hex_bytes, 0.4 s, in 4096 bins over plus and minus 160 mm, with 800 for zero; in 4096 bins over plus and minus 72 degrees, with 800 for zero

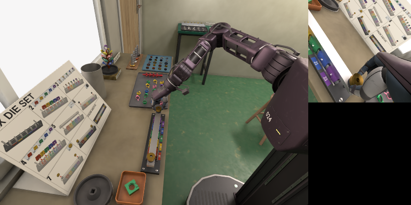R 36 499 573, 0 100 0, -98 0 -21, 11, tips 13 23 104, 13 55 105, 6 37 55, -8 34 50, -18 34 45. Camera 568, 2 63 78, 100 -3 0

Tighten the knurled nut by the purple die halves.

800800800800801A60FFF80080080080080080080180E7E47F480B7F17FD80C7F5
